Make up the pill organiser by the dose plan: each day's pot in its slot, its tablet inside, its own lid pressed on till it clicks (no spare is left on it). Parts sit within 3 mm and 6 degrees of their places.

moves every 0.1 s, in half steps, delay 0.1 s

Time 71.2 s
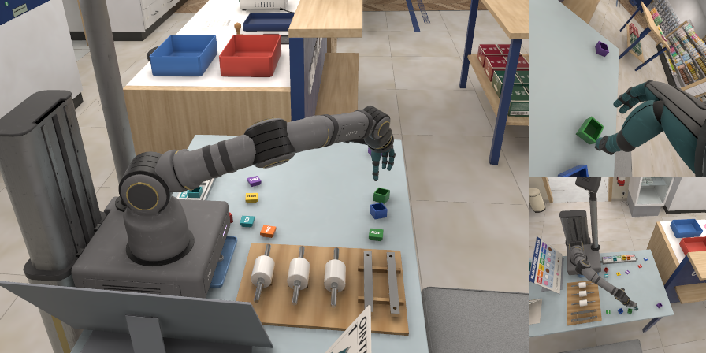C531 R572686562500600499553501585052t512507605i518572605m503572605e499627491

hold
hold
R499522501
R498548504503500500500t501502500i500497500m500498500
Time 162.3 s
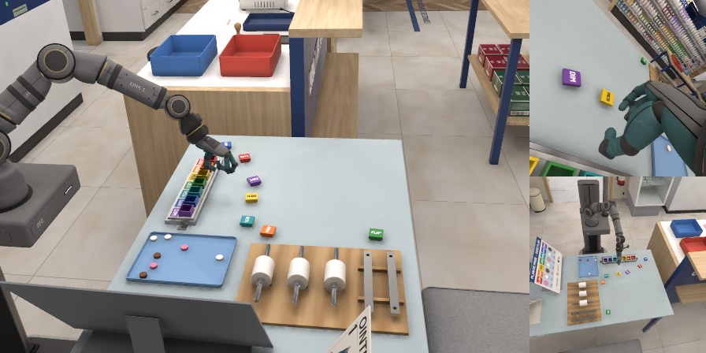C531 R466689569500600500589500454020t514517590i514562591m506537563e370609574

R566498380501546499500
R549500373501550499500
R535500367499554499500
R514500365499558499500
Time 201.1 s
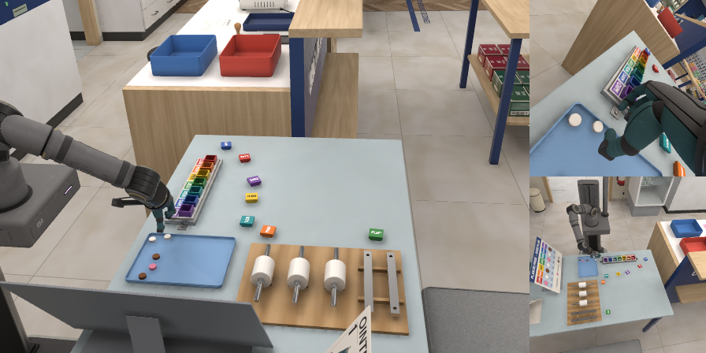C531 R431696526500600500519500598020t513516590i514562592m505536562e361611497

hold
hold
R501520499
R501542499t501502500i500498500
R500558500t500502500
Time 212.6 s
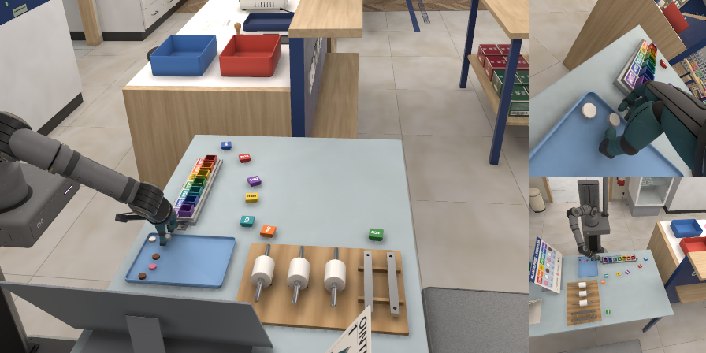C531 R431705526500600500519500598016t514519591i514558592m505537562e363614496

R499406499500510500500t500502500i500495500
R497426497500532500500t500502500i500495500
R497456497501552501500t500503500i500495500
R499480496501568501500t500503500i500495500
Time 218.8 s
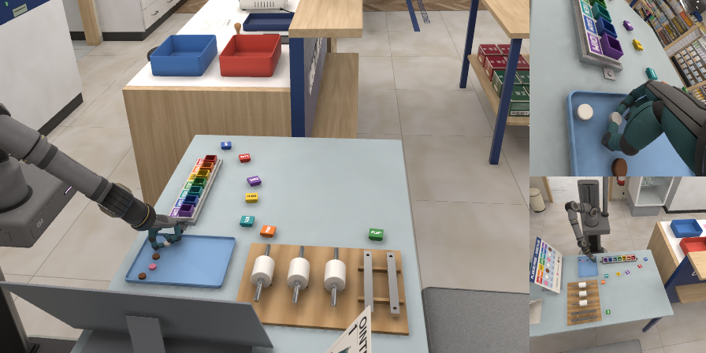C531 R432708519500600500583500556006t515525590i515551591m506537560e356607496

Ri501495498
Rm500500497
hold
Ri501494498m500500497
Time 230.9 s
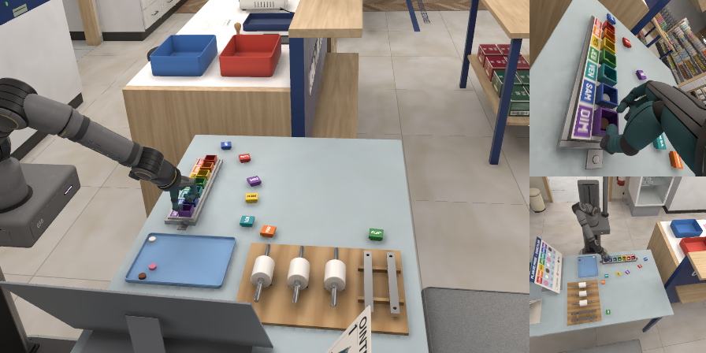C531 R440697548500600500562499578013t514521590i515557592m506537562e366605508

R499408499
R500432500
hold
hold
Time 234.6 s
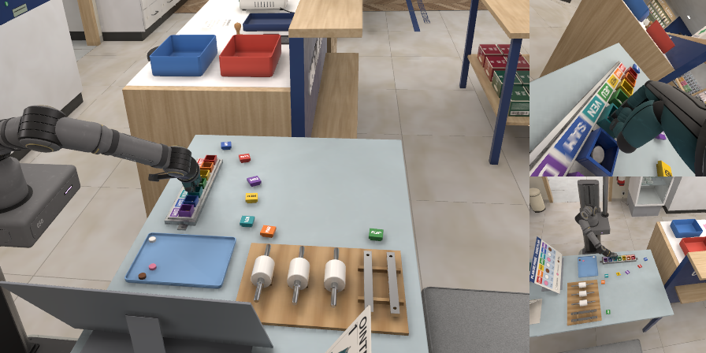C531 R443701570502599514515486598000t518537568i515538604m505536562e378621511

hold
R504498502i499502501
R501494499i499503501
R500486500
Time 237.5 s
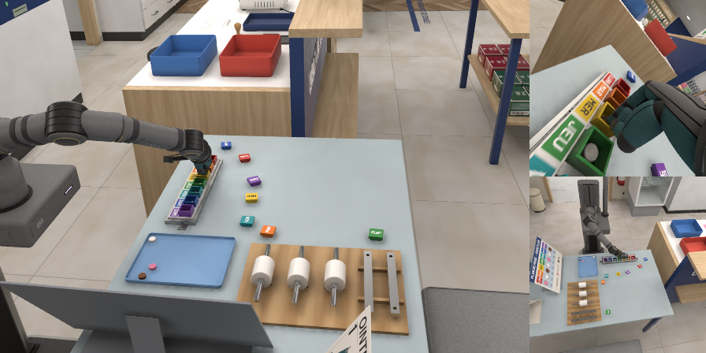C531 R448701593502599514515486598000t518537568i515540604m505536562e385624525

hold
R499498499
R499492499
R500480500i499500500
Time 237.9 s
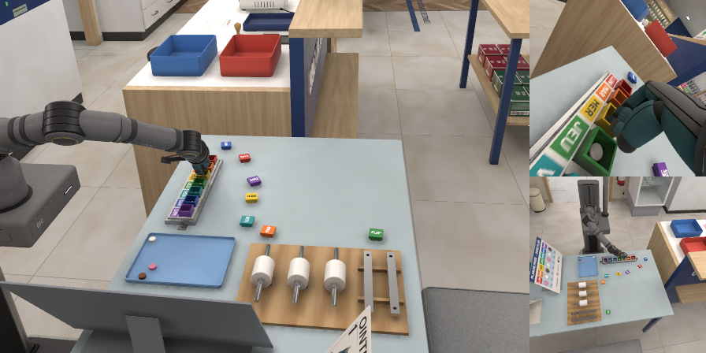C531 R447701593502599514515486598000t518537568i515540604m505536562e385624524

R499470499
R500468500493500501500
R500470500486500502500
R501470501479500503500
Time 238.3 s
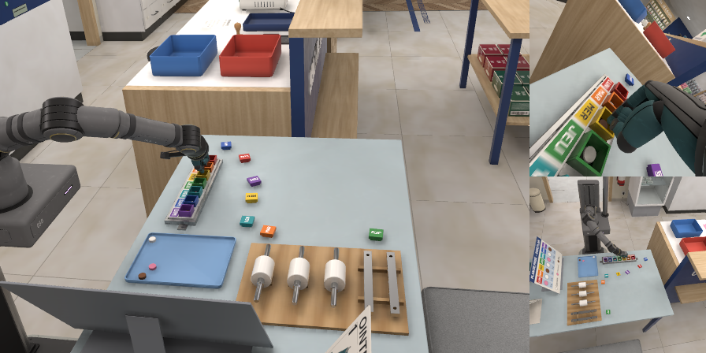C531 R447697593501599513515487598000t518537568i514540605m505536562e384621524

R500472503479500503500
R499478501484500501500
R500488500
hold
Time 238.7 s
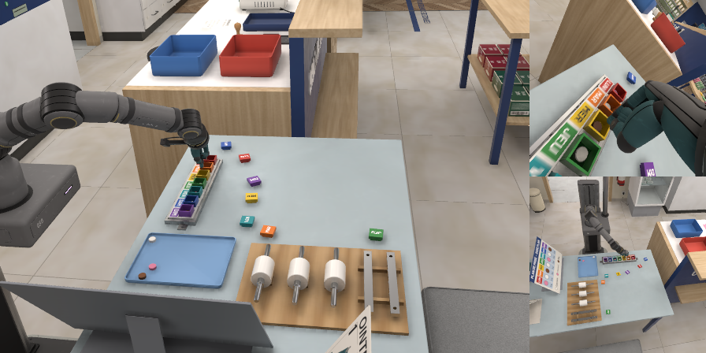C531 R447692593500600501515499599000t518537568i514540605m505536562e383615531

hold
R503492524
R506488548499500501500
R510502564
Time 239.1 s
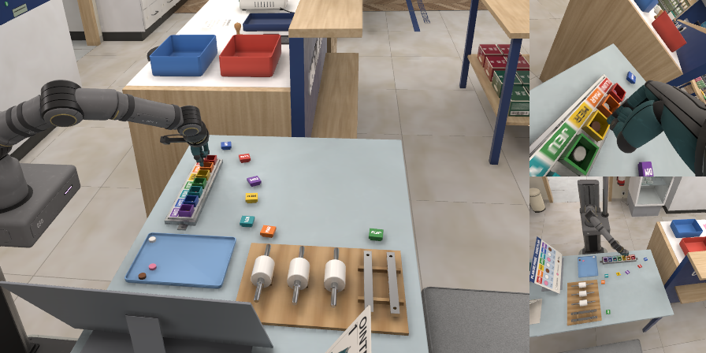C531 R447691595500600500515500599000t518537568i514540604m505536562e384616534

R509522560501500499500
R503538536516500496500
R497542511528500496500
R496538496526500495500
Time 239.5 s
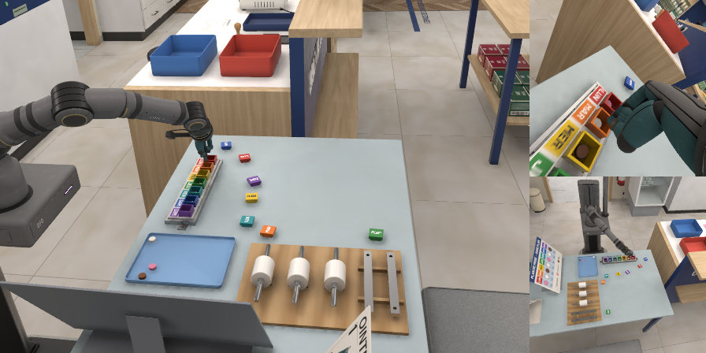C531 R448695605500600504515496599000t518537568i514540604m505536562e386622536

R496530496
R499522499
R500514500
R503508500
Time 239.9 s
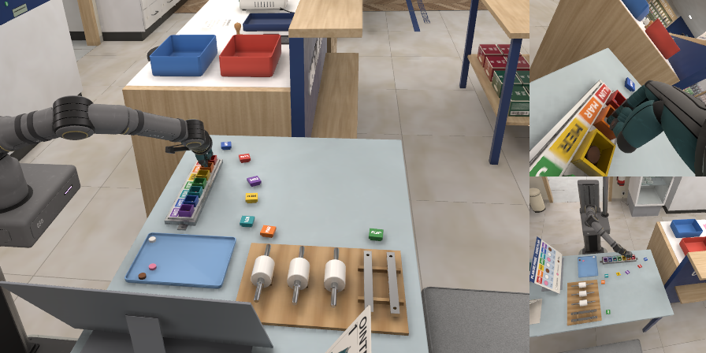C531 R448701605502599513514487598000t518537568i514540604m505536562e387625532

R506502503
Ri500501500
hold
R503498497
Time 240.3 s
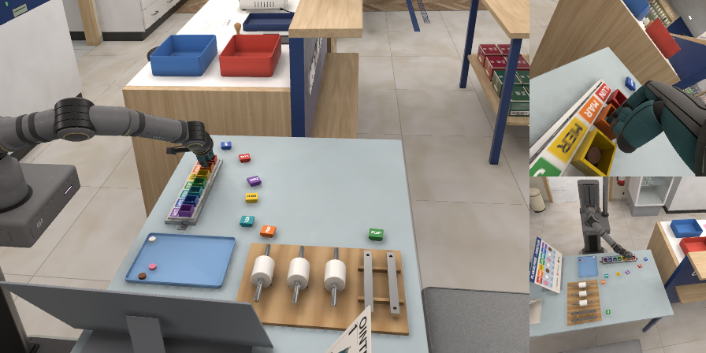C531 R449701605502599513514486598000t518537568i515538604m505536562e387626533

R501492499i500501501
R501480499i500502501
R500470500i500499500
R499466499493500501500i499500500
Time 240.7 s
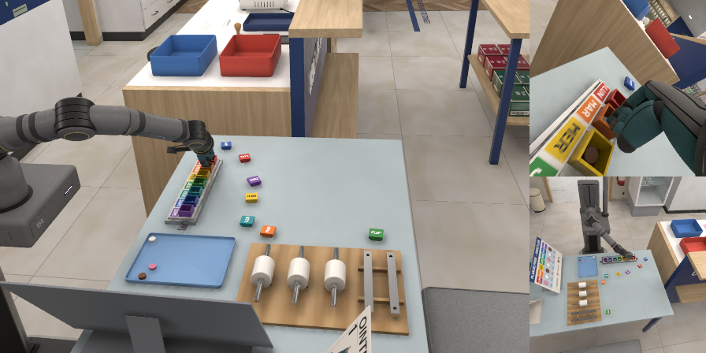C531 R449699605502599513514487598000t518537568i515541605m505536562e387625533

R500468500486500502500i499500500
R501470501479500503500
R500472503479500503500
R499480501
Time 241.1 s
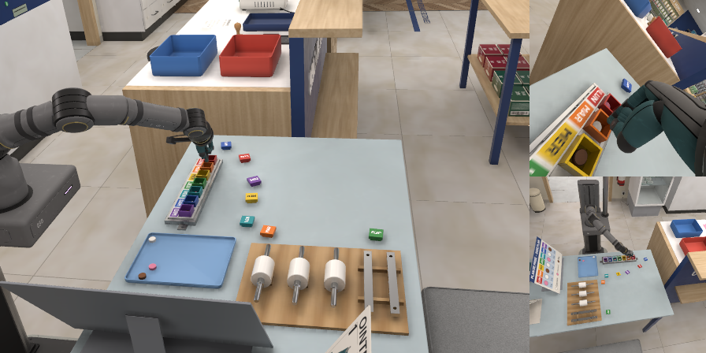C531 R449694605501600505515495599000t518537568i514540605m505536562e386620539

R499488499493500501500
R500496497
hold
hold
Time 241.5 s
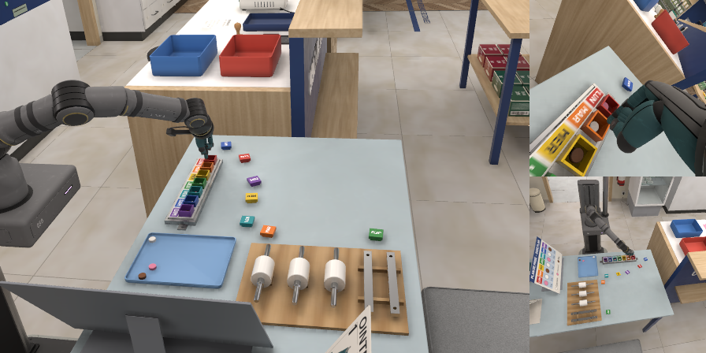C531 R449692605500600500515500599000t518537568i514540605m505536562e385619540

R499506499
R497514497503500500500
R496528496517500498500
R495536494528500496500
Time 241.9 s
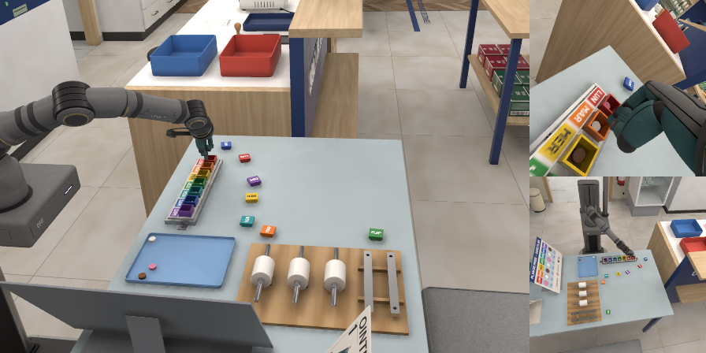C531 R449694605500600503515497599000t518537568i514540605m505536562e386620539

R496536493526502495500
R499530496
R499522499
R500514500
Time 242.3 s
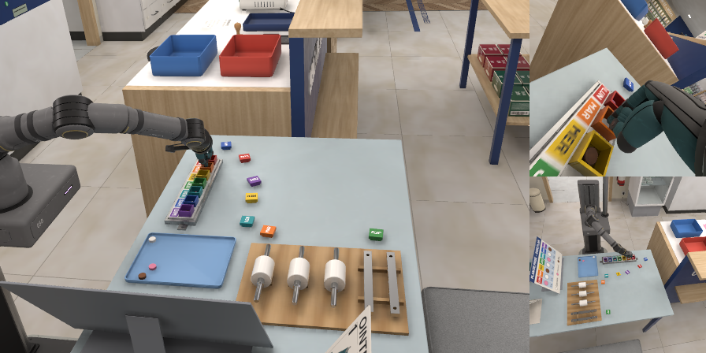C531 R448700605502599514515486598000t518537568i514540605m505536562e387625533

R501508499
R504502502
hold
hold
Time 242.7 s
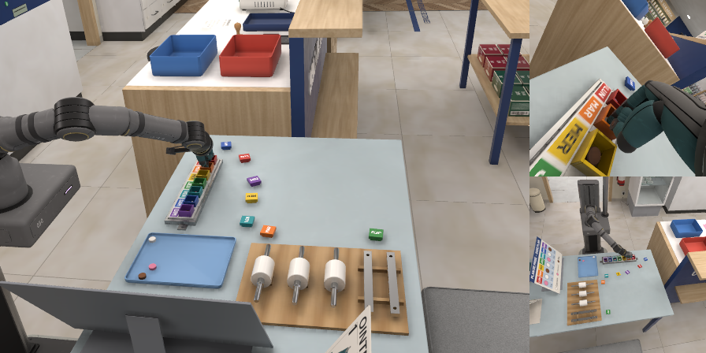C531 R449701605502599514515486598000t518537568i514540605m505536562e387626533

R500498500
R500492500i500501500
R500480500
R500470497
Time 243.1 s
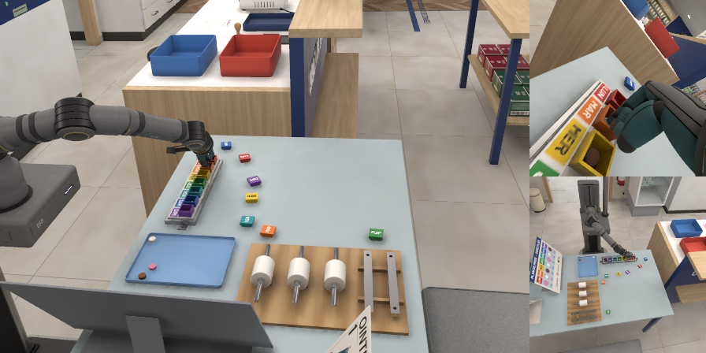C531 R449700606502599514515486598000t518537568i515539604m505536562e387625533

R499466499493498501500
R500468500484498504500i500501500
R500470503479500503500
R501472501479500503500i500501500
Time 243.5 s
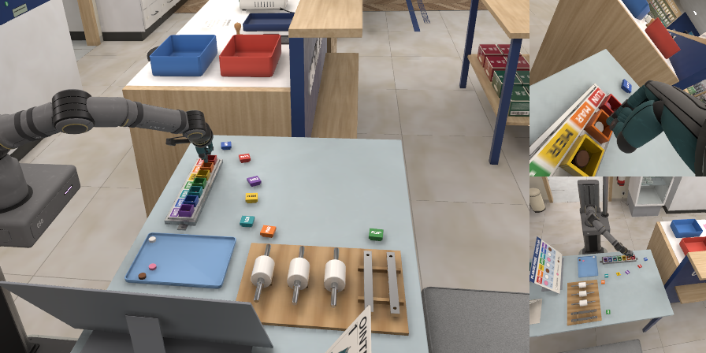C531 R449694605501600506515494599000t518536568i515538604m505536562e386621537

R500480500486500502500i500501500
R500488500i500501500
Ri500501500
Ri500501500
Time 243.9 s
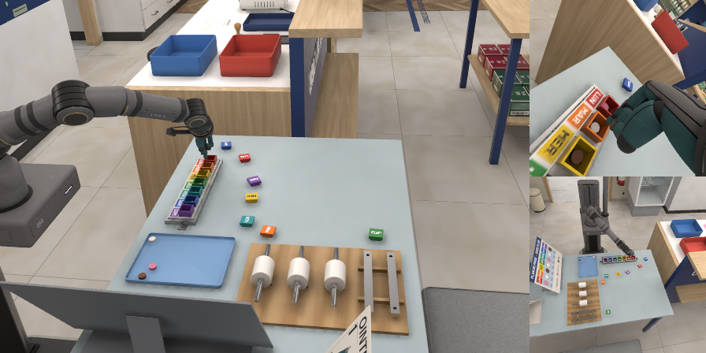C531 R449692606500600500515500599000t518536568i515537603m505536562e385619540

hold
R500498503
R503492521i500501500
R505488544
R506502557
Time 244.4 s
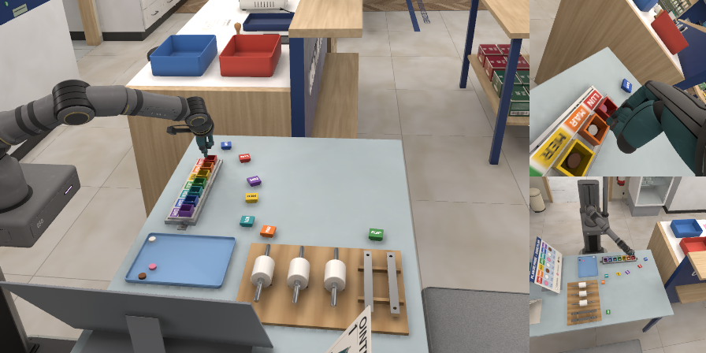C531 R449691609500600500515500599000t518536568i515537603m505536562e386620543

R506522554501502499500
R500538533516502496500
R495542513527500494500
R492538500526500495500
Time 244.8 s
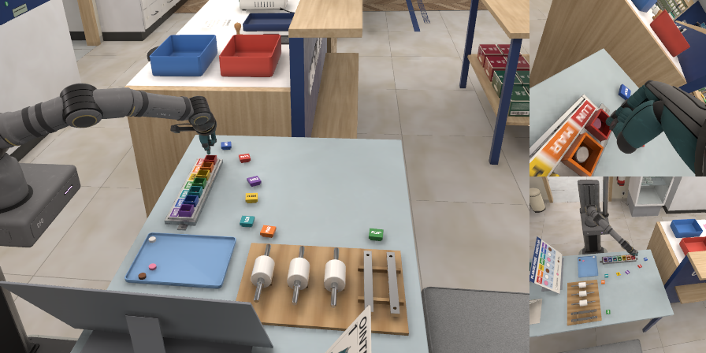C531 R450695616501600504515496599000t518536568i515537603m505536562e387624547

R494530497
R499522499
R500514497
R506506497
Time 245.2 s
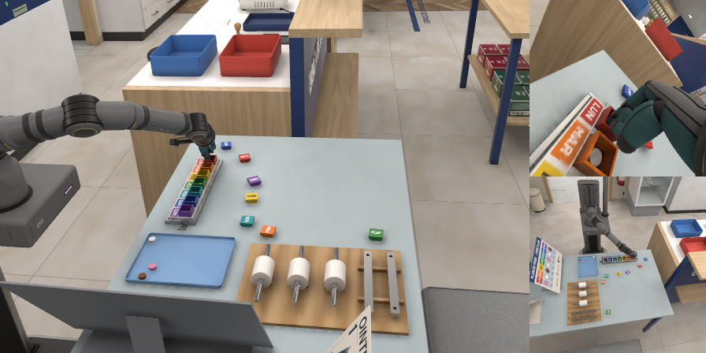C531 R449701617502599513515487598000t518536568i515537603m505536562e388628542

R509500498
R509500498
Ri499502501
R502496496
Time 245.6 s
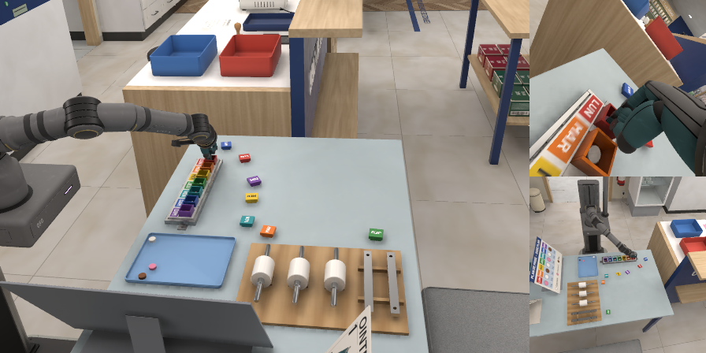C531 R451701616502599513515487598000t518536568i515537603m505536562e389629542

R500490497i499503501
R500480497i499504501
R500470500i499502501
R500466500493500501500i500502501
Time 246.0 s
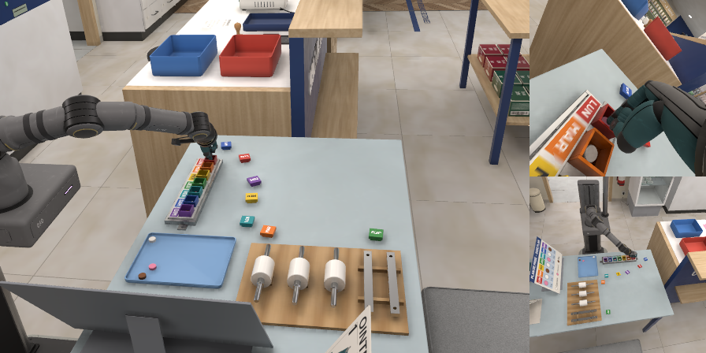C531 R451698616502599513515487598000t518537568i515539604m505536562e388628542

R499468501486500502500
R500470503480500502500
R500472503480500502500
R500478500486500502500
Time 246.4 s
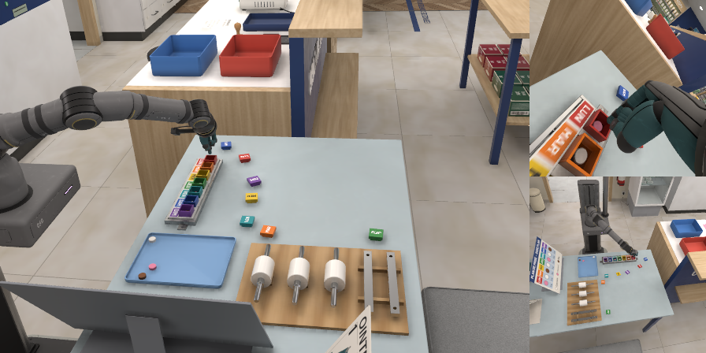C531 R451693616501600503515497599000t518537568i515540605m505536562e387624547

hold
hold
hold
hold
R500484500
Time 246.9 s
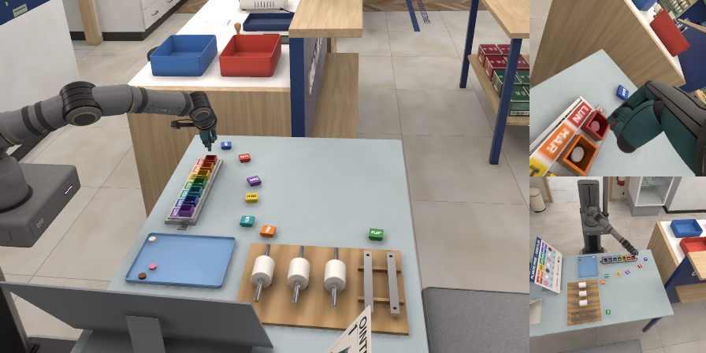C531 R451692616500600500515500599000t518537568i515540605m505536562e387623549

R500472500
R499472499
hold
hold
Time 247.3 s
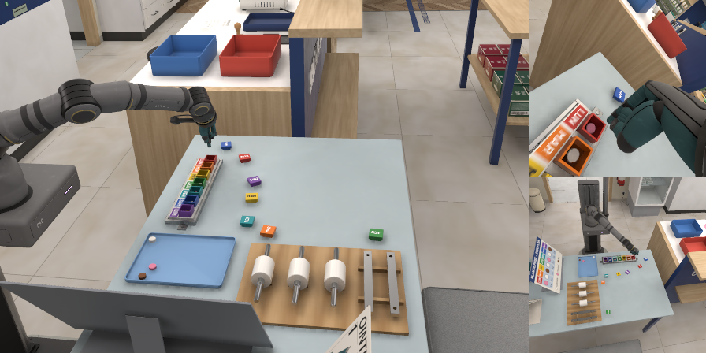C531 R450688616500600500515500599000t518537568i515540605m505536562e386621549

hold
R501498499
hold
Rt500501502i499502501m500500501
Rt499499514i499514503m500501509
Rt497484531i500532503m499511528
Rt496464534i502541500m498537540
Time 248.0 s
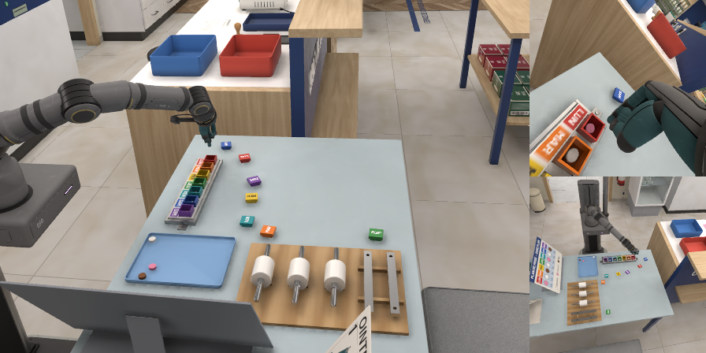C531 R451688616500600500515500599000t518537571i514543606m505536564e386621549

Rt496455522i503536496m499549533
Ri504522496m499544516
Rt499483500m500523503
Rt500494499m500510499
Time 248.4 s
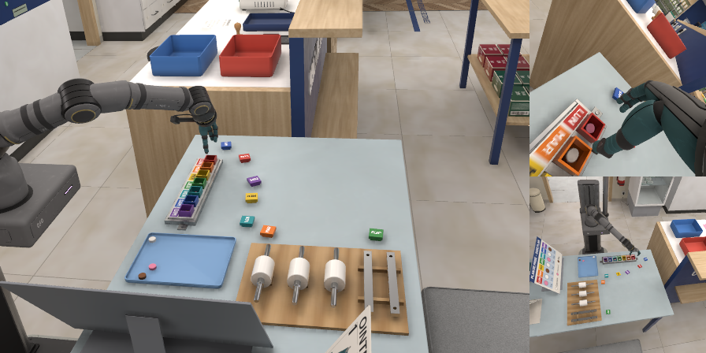C531 R451688616500600500515500599079t513494604i517588604m503584606e386621549

Rt500497499m500503499
hold
R508498485500512500500t500508501i500494501m500495500
R526498460500532500500t500514501i500489501m500489500
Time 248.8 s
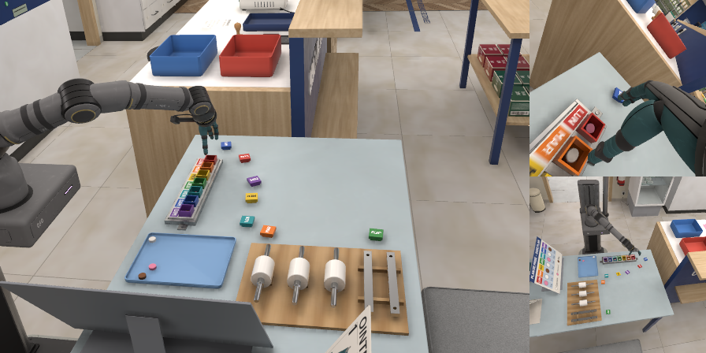C531 R451688616500600500515500599080t513490603i518589604m503589605e386621548

R544498432500554500500t500515501i500488501m500488500
R556498413500570500500t500505500i500488500m500488500
R564496404500578500500t500504500i500495500m500495500
R567496398500582500500i500496500m500495500
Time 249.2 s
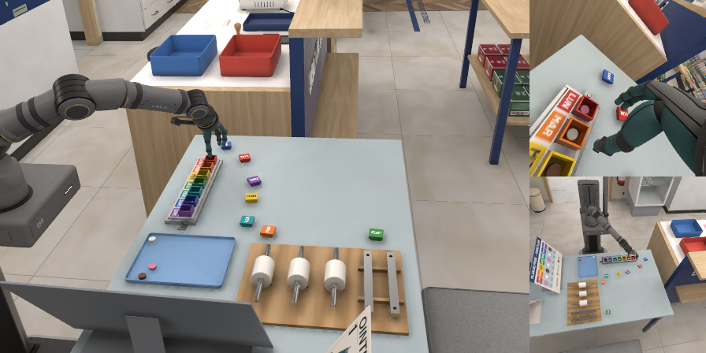C531 R458688605500600500547500588058t513504605i518575605m503576605e384615544

R568496397499584499500t500507500i500499500m500499500
R568498397499584499500t500502500i500498500m500498500
R568498400499584499500t500503500i500498500
R568498400500582500500t500498500i500499500
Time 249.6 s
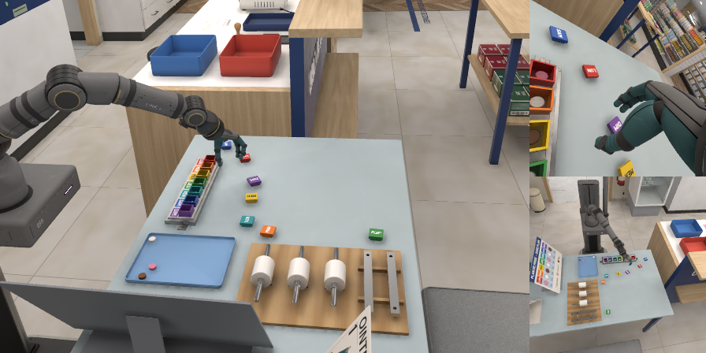C531 R470688587499600500584500554052t513508605i518572605m503573605e382611547

R565496405499578499500m500499500
R557496412499572499500
R544496435499554499500
R524496464499532499500
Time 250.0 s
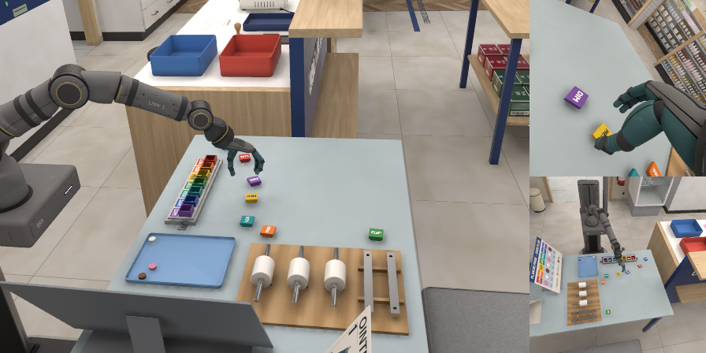C531 R481688570499600501599501510052t513507605i518572605m503572605e383615553

R509498486
hold
hold
R500526500
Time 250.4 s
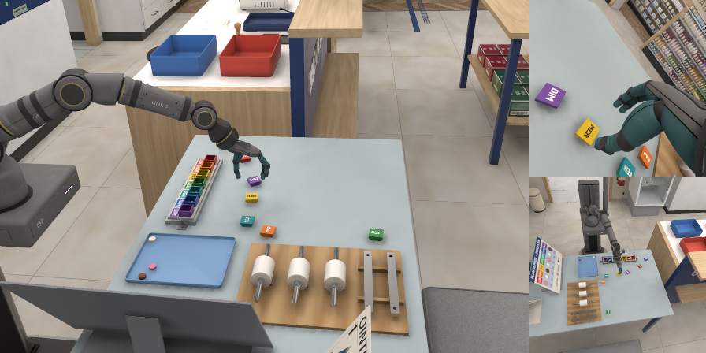C531 R483687567500600500600500501052t513507605i518572605m503572605e383616554

R500550500t500502500i500498500m500497500
R500570500499498501500t500504500i500497500m500499500
R500572500t500514499i500491500m500496500
R499564499t500503500i500498500m500499500
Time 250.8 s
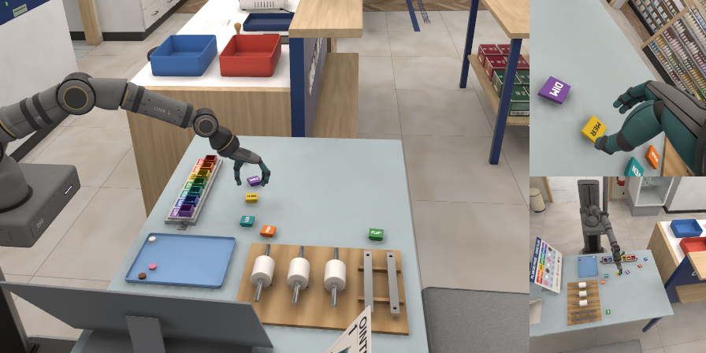C531 R483696568499600499600501501048t513509605i518570605m503571605e385622555

R499550499t500498500i500501500
R499530499
hold
hold
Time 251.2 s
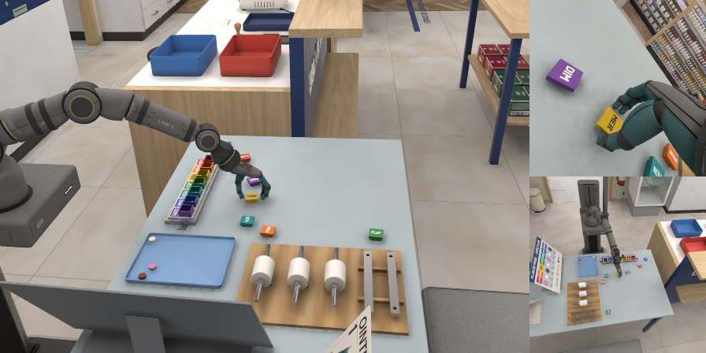C531 R483705568499600499600501502046t513510605i518569605m503569605e386625555

Rt500503500i500497500m500497500
Rt500509500i500491500m500492500
Rt500512500i500488500m500488500
Rt500511500i500489500m500489500
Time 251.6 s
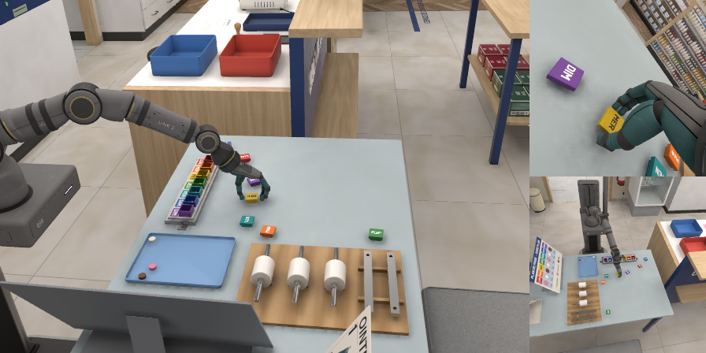C531 R483705568499600499600501502034t513516605i518562606m503563605e386625555

Rt500506499i500496499m500498499
Rt501517495i499490497m500497498
Rt502528491i499484495m500494497
Rt503528490i499482494m500492497
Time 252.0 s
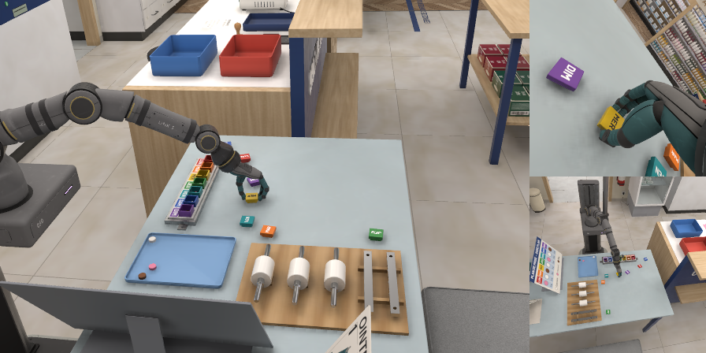C531 R483705568499600499600501502029t513519604i518560605m503561605e386625555

Rt503528490i499480494m500489497
hold
hold
Rt503528490
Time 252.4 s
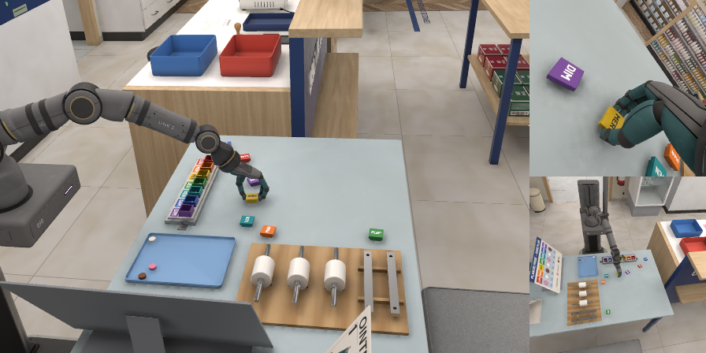C531 R483705568499600499600501502028t513519604i517560605m503560605e386625555

hold
hold
R500466497
R497434500500498500500
R486414508501488499500
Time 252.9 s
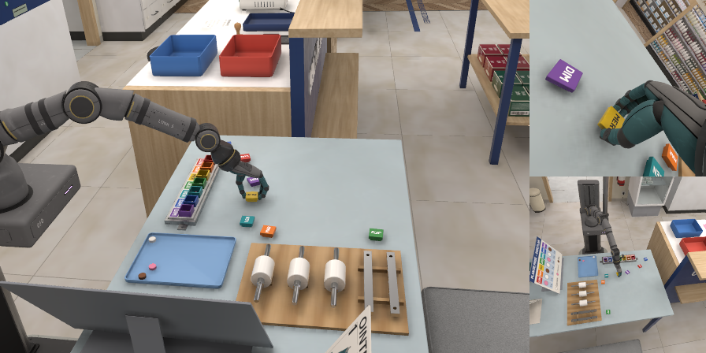C531 R483700568500600499600500502028t513519604i517560605m503560605e385622555

R471420519500474500500
R453446529500452500500
R442472537500434500500
R433490545501422501500
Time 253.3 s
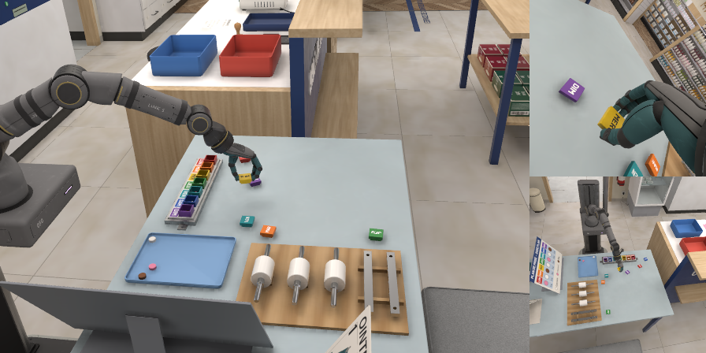C531 R476690572500600499597500526028t513519604i517560605m503560605e381611548

R429494549501418501500
R426496552503416500500
R426496552503416500500
R424496551503416500500
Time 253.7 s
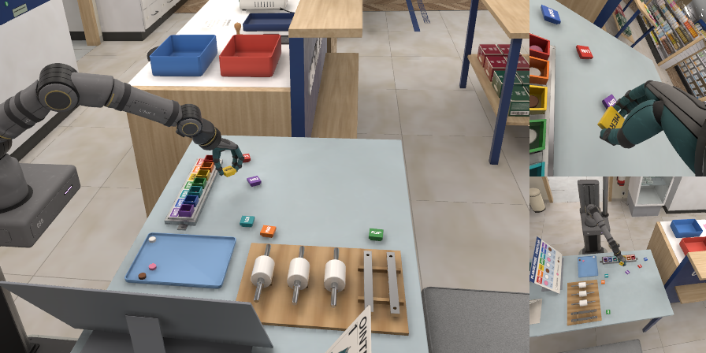C531 R463689581500600499572500569028t513519604i517560605m503560605e380609536

R429498549503416500500
R436500543503418503500
R448504535503422503500
R453514532501440501500t501528490
